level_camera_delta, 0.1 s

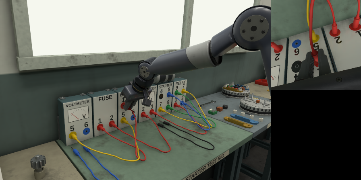R -22 307 802, -35 82 45, -79 0 -62, 12. Base. Camera 423, 1 28 96, 100 -3 0

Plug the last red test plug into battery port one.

R491499512500500500488 B500500500
